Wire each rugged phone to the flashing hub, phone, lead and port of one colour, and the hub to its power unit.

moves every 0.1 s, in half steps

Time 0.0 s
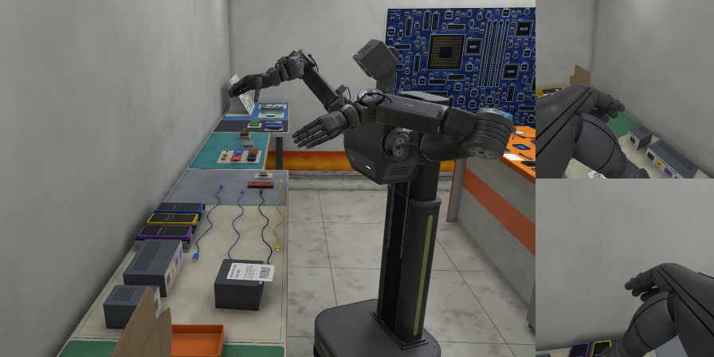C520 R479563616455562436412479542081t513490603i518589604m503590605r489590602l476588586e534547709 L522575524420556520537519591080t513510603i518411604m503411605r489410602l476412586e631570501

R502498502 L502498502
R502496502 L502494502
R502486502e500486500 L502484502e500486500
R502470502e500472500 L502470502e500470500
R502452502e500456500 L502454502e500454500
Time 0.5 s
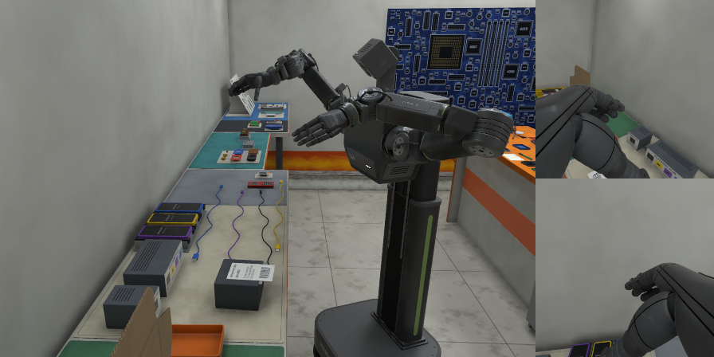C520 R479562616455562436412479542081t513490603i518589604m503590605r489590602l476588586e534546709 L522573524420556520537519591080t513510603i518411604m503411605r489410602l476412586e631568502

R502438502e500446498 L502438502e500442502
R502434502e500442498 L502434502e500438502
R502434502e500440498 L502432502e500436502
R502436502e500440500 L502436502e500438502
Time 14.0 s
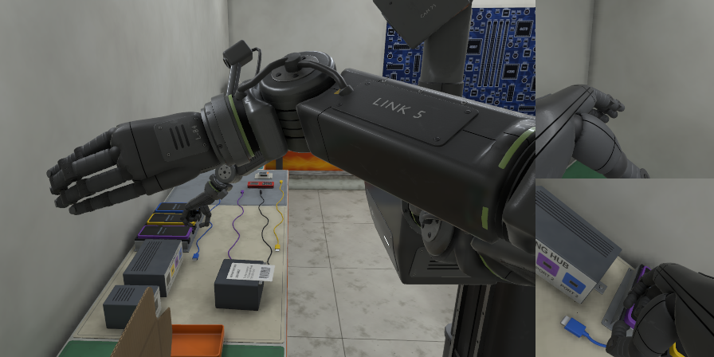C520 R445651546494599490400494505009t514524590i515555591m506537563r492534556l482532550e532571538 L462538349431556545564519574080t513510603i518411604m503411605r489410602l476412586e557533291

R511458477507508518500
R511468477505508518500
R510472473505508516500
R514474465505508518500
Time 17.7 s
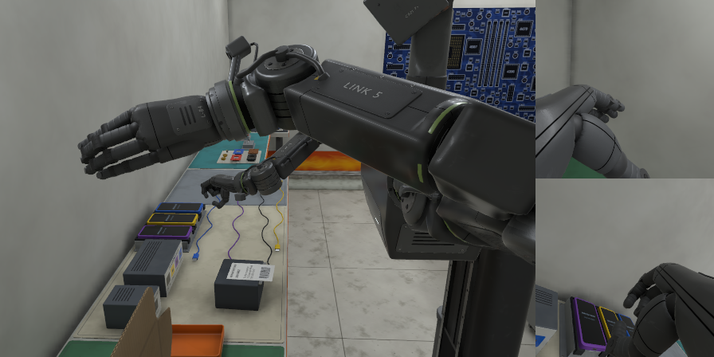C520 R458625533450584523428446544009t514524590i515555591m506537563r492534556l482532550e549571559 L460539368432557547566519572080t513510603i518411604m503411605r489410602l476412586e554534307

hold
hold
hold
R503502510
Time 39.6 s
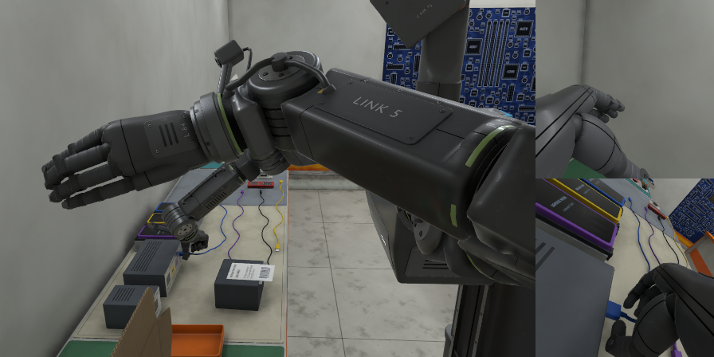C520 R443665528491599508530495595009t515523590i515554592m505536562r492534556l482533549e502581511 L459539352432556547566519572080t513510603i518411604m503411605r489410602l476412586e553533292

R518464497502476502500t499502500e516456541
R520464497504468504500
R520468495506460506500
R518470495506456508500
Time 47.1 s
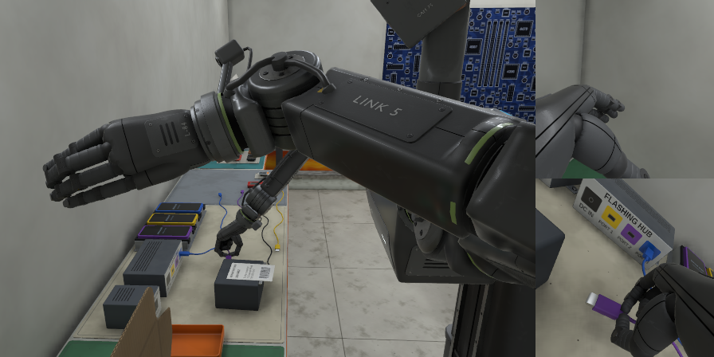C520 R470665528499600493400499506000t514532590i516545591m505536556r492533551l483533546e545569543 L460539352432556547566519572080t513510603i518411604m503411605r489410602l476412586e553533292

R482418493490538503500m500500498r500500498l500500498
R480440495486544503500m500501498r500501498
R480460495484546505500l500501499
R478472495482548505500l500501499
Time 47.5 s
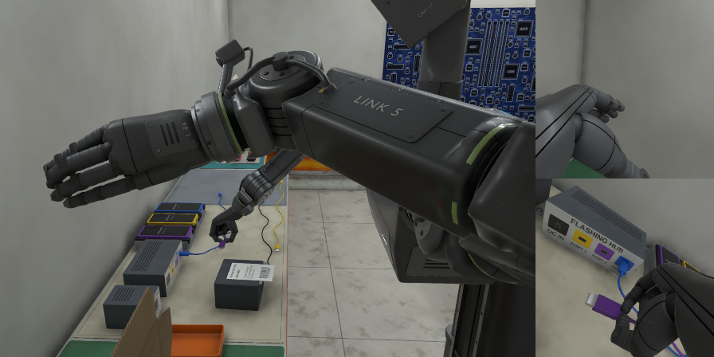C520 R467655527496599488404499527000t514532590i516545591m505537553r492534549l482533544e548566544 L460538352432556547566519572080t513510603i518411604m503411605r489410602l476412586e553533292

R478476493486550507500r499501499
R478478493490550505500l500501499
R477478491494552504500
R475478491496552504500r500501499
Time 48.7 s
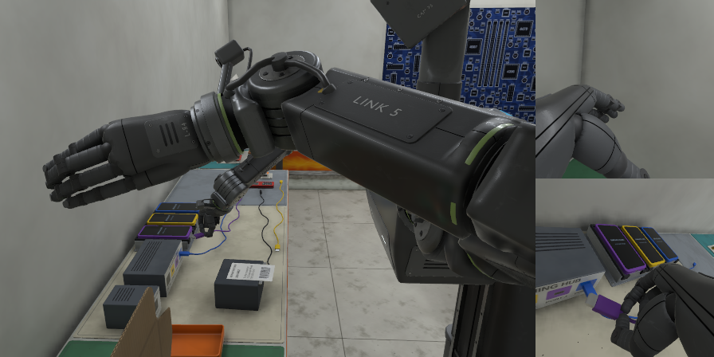C520 R455648524486599492453500588000t514532590i516545591m505537553r492536547l482535543e531569538 L460539352432556547566519572080t513510603i518411604m503411605r489410602l476412586e553533292

R480576493504526496500
R476586493502524498500
R473578492500520500500
R475562491500518500500
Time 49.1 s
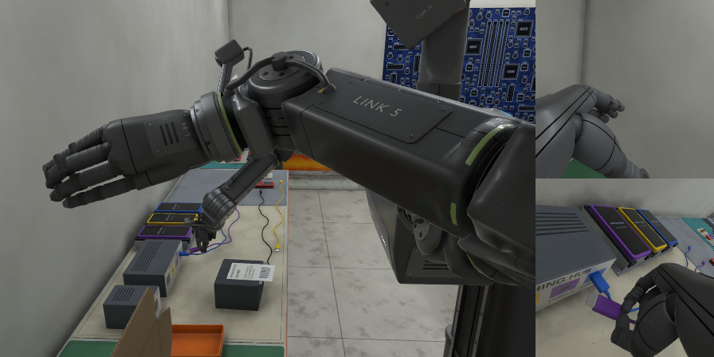C520 R451660523487599495465500594000t514532590i516545591m505537553r492536547l482535543e521575532 L460539352432556547566519572080t513510603i518411604m503411605r489410602l476412586e553533292

R484538493
R492520496500506502500
hold
hold
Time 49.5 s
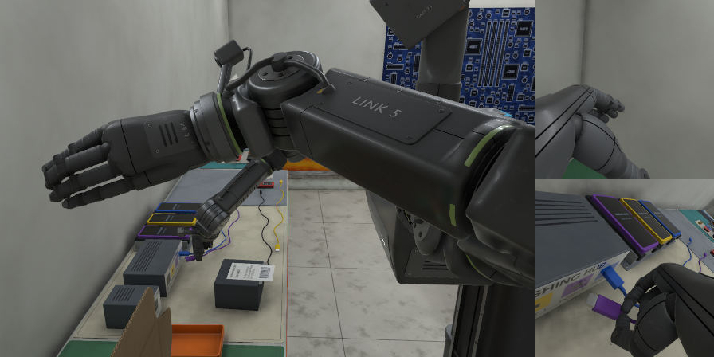C520 R448665522487599496470500595000t514532590i516545591m505537553r492536547l482535543e518579528 L459539352432556547566519572080t513510603i518411604m503411605r489410602l476412586e553533292

hold
R502498500
R502498498500502500500t502511494i502489494
R502498496500512498500t503518488i503483488m500500501r500500501l500500501
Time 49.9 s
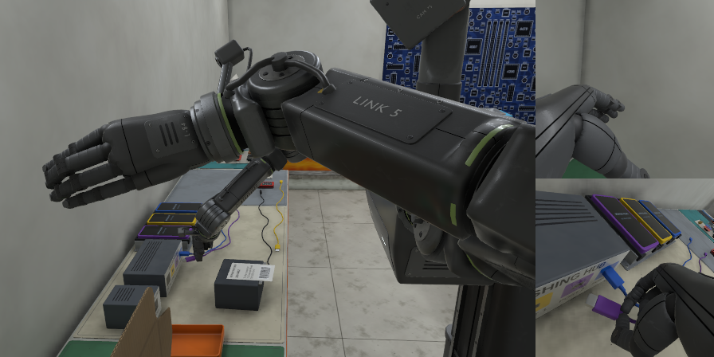C520 R448665522487599496470500595000t514532590i516545591m505537553r492536547l482535543e518579528 L460539352432556547566519572080t513510603i518411604m503411605r489410602l476412586e553533292

R500500492500524498500t505523482i505479482
R499500490498536496500t505524482
R497502486498542496500t504522484i504481484r500501500e466510466
R497500486498544496500t504519487i504483487e464508464
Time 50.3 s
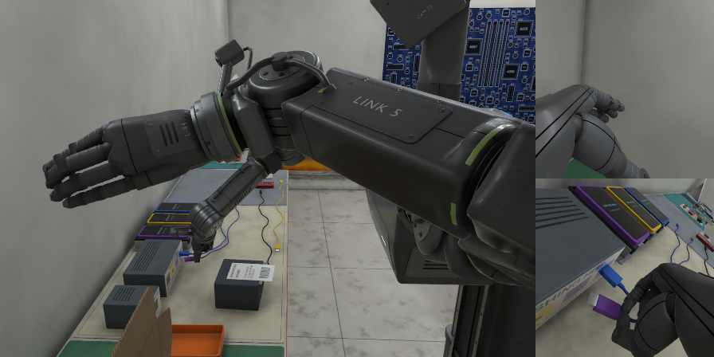C520 R448665521488599497488502599000t514533590i516544591m505537554r492536548l482535544e515580525 L460538352432556547566519572080t513510603i518411604m503411605r489410602l476412586e553533292

R497502484498544496500t503516489i503485489e460504460
R497502486500544496500t503514492i503487492m500500501r500499501e455500457
R497500486500542496500t502511494i502490494m500500502l500499501e459496458
R497500488500540496500t501507496i501493496r500499502l501499502e461494458
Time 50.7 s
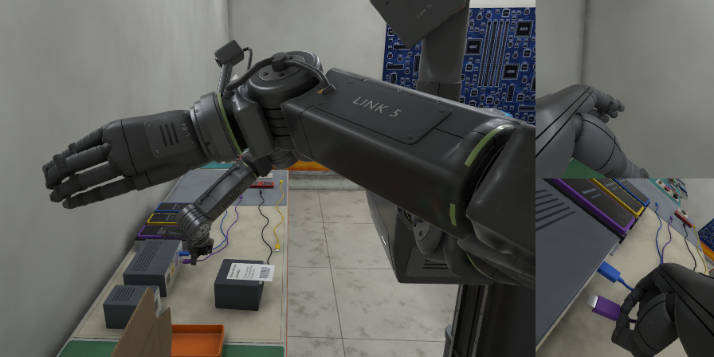C520 R447666519489599499511502599000t514533591i516544592m505537555r492535549l482534544e509580519 L460539352432556547566519572080t513510603i518411604m503411605r489410602l476412586e553533292

R497500490498534496500t501505498i501496498m500500503r500499502e462494460
R500498492498524498500m500500503r500499503l501499502
R500498496500514498500l500499502
Ri501495497m500500502r500500502
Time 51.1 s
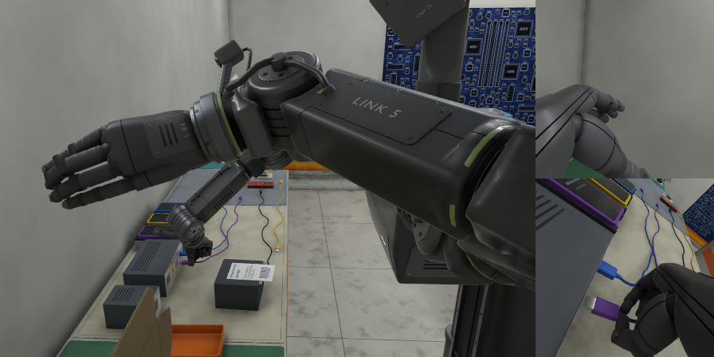C520 R447666518491600500524502597000t514532591i516545592m505537558r492534551l482533547e505579515 L459539352432556547566519572080t513510603i518411604m503411605r489410602l476412586e553533292

hold
hold
hold
R502498500504504502500
R500498498508508502500e485500481
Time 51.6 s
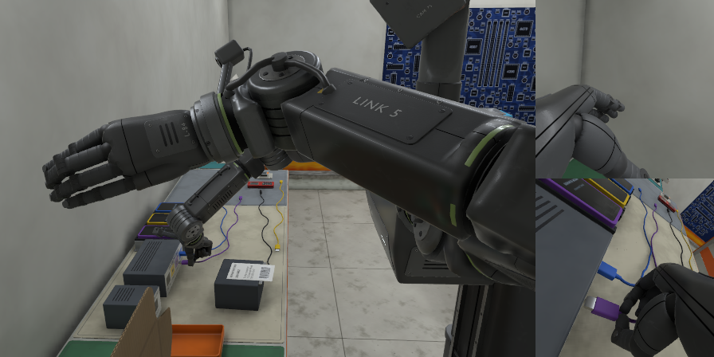C520 R447666518491600501525501597000t514532591i516545592m505537559r492535552l482533547e504579514 L460539352432556547566519572080t513510603i518411604m503411605r489410602l476412586e553533292

R498496498512512501500
R496496498514514501500
R496496498e482500473
R496498500506506502500e485498479
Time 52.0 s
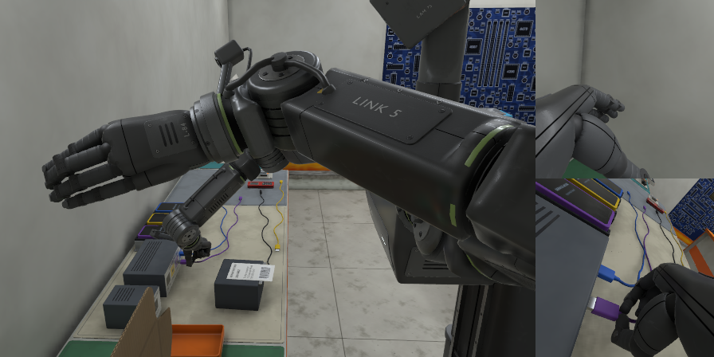C520 R446666518491599508531495595000t514532591i516545592m505537559r492535552l482533547e502580511 L459539352432556547566519572080t513510603i518411604m503411605r489410602l476412586e553533292

R494498500
R494498500
R492498498
R492498498
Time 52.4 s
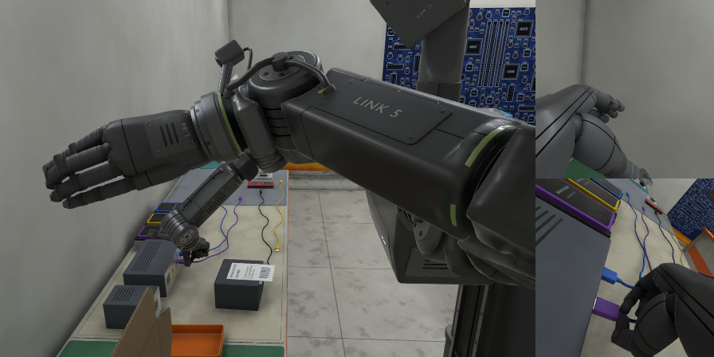C520 R445666518490599508532495595000t514532591i516545592m505537559r492535552l482533547e500579509 L460539352432556547566519572080t513510603i518411604m503411605r489410602l476412586e553533292

R490498499
R488498499
R488498499
R486500499
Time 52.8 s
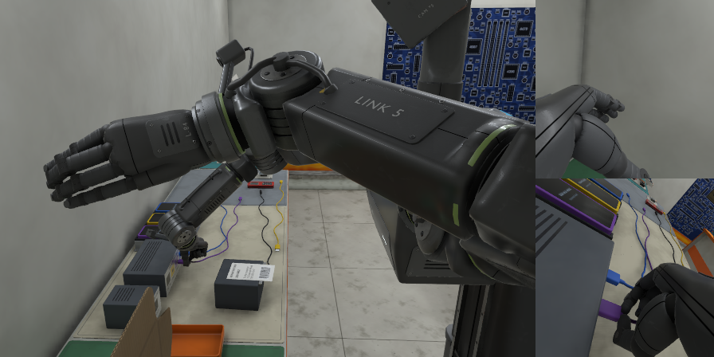C520 R444665517490599509532495595000t512533591i516545592m505537559r492535552l482533547e500580507 L460538352432556547566519572080t513510603i518411604m503411605r489410602l476412586e553533292

R486500499
R484500499t503505497i501494497
R484500499t503506496i501493496
R486500499i501492496
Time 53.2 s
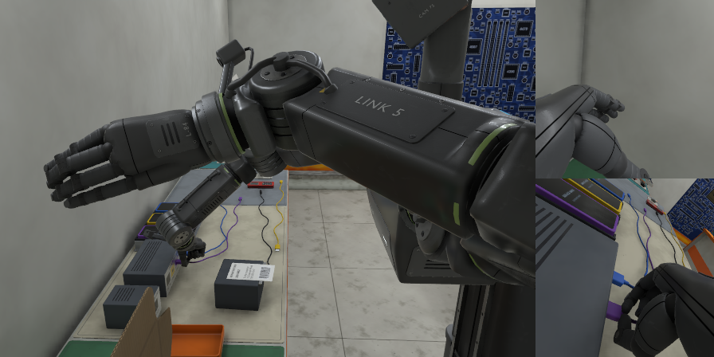C520 R442666517490599509532495595000t512533590i516546592m505537559r492535552l482533547e499581506 L460538352432556547566519572080t513510603i518411604m503411605r489410602l476412586e553533292

Rt503507496
Rt504507496i502491495
Rt504508495i502490494m500500499r500500499
hold
Rt504509494i502488493l500501499
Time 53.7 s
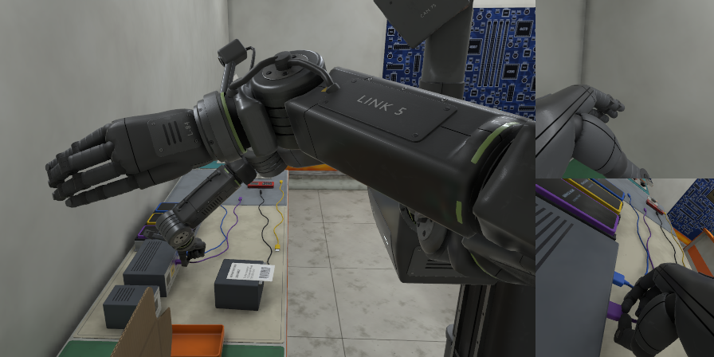C520 R442666517490599509532495595000t512534590i516546592m505537558r492535551l482534546e499581505 L460538352432556547566519572080t513510603i518411604m503411605r489410602l476412586e553533292

hold
Rt504510494
R498498498t504506496i502492495m500500501r500500501l501500501
R506498500t503498499i500500498m500500502r500500502l500500501
R506498502t503492500i499506499m500500504r500500503
R504498502500500500500t502491500i498507499m500500504r500500502l500500501
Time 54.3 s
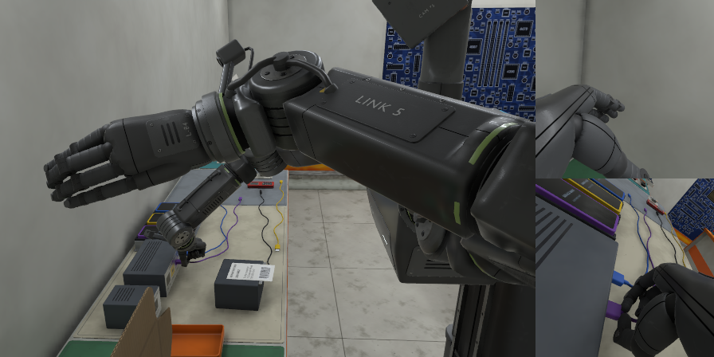C520 R442666517490599508532495595000t513533590i516548592m505537560r492534553l482534547e499580506 L460539352432556547566519572080t513510603i518411604m503411605r489410602l476412586e553533292

Rt502490501i498507500r500500502l500500501
R506496500t503492501i499503500l501499503
R510484497500494500500t503495501
R514472497500486500500t501500500r500499501e505464524
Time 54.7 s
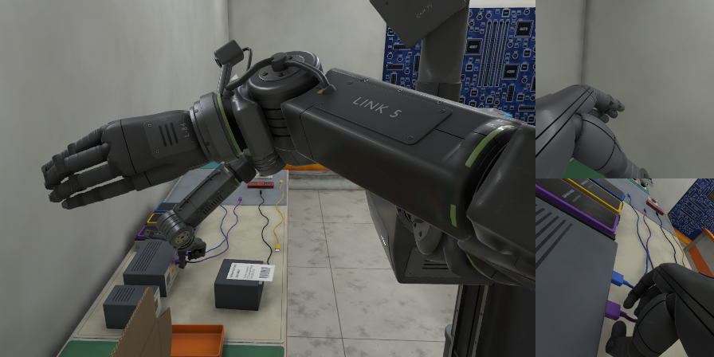C520 R443665517490599509532495595010t515523590i515554592m505537562r492534555l482533550e499580507 L459539352432556547566519572080t513510603i518411604m503411605r489410602l476412586e553533292

R516464497502476502500t500502500e512452535
R518464497504466504500e514454539
R520468497504460506500t499502500e521458543
R520470497506456508500
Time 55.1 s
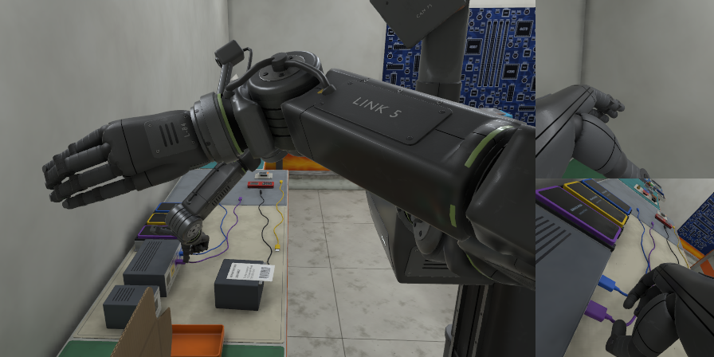C520 R445660517487599509517494598008t515525590i515554591m505537562r492534556l482533550e502573513 L460539352432556547566519572080t513510603i518411604m503411605r489410602l476412586e553533292

R520470497506452508500
R520470495506452508500
R520470493506450508500
R520470493507452510500
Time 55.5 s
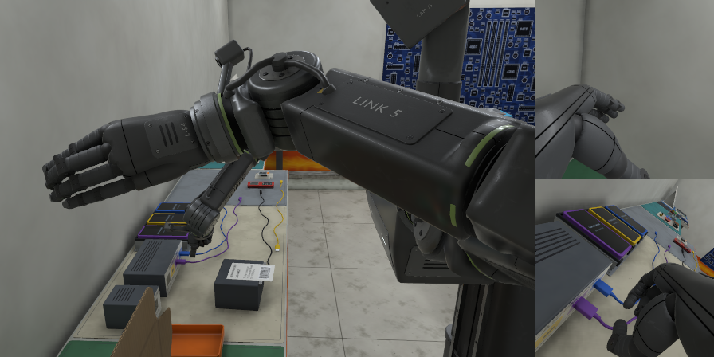C520 R447656516481598508492490599007t514526590i515554591m505537562r492534556l482533550e507567521 L460539352432556547566519572080t513510603i518411604m503411605r489410602l476412586e553533292

R520470493507450510500e547488547
R522470495507452510500e555494551
R520470495507450510500e563504552
R520470495507452510500e565504550
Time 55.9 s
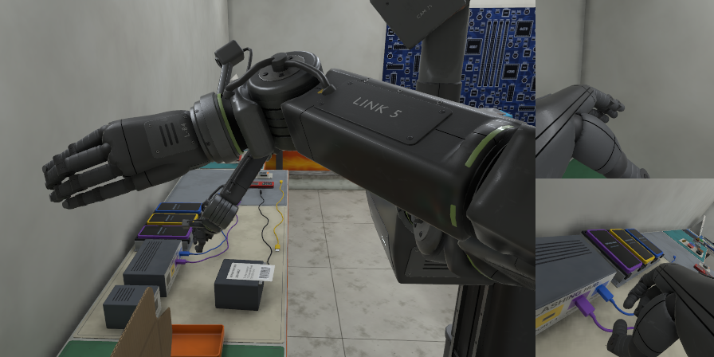C520 R450651515474596506467486593007t514526590i515554591m505537562r492534556l482533550e515565528 L460539352432556547566519572080t513510603i518411604m503411605r489410602l476412586e553533292

R520470497507452510500e571512548
R518470495506454508500e567510542
R516474497506460508500e562508536
R514478497504468506500e550506527
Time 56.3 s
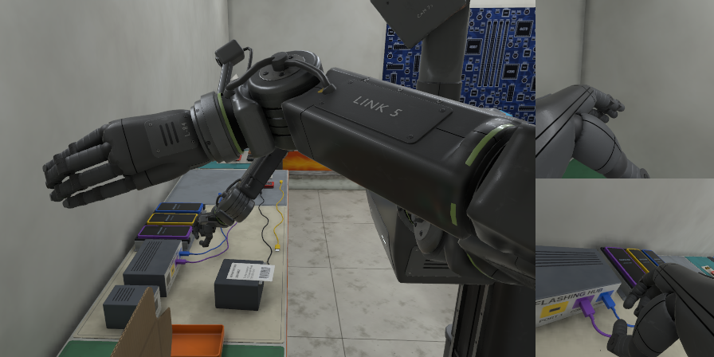C520 R452647514469595502446481582007t514526590i515554591m505537562r492534556l482533550e525567535 L460539352432556547566519572080t513510603i518411604m503411605r489410602l476412586e553533292

R510486497502478506500
hold
hold
hold
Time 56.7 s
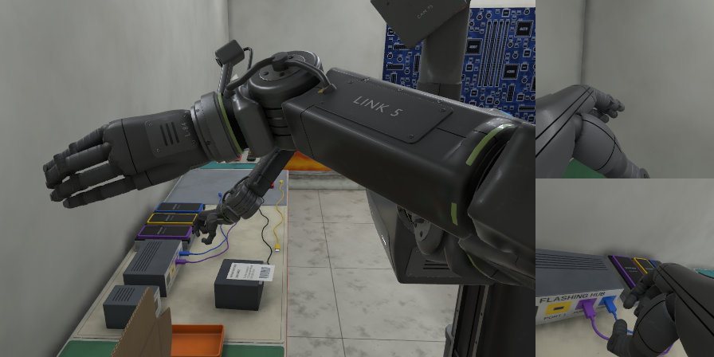C520 R453645514467594500439478576007t514526590i515554591m505537562r492534556l482533550e529567538 L460539352432556547566519572080t513510603i518411604m503411605r489410602l476412586e553533292

R502498502500500500500
hold
hold
R516498505502492498500t500498500i500501500
R531498510502484498500
